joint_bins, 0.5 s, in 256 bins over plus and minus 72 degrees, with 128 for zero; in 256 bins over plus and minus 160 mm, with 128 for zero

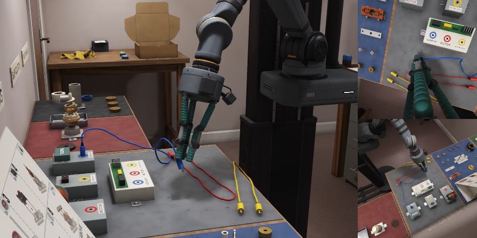R joints 30 35 30 111 15 19 -55, 413 -488 105, 25 -31 -92, -56 -82 13, 16. Torso joints 780. Base. Camera 1368 -727 487, -93 22 -29, 23 97 -1

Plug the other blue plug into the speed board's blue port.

98 157 142 109 51 131 180 0 128 128 128 128
